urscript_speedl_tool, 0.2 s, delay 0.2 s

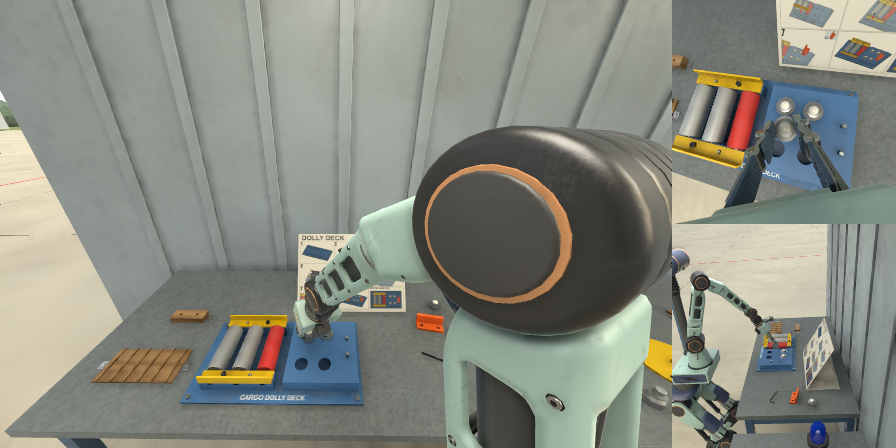R -76 533 459, -21 87 45, 91 1 42, 31. Base. Camera 663, 0 41 91, 100 0 0

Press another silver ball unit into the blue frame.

speedl(in_tool([0.000, 0.000, 0.000, 0.00, 0.00, 0.00]), a=5)
rq_move(255)
set_base([-0.099, -0.108, 0.01])
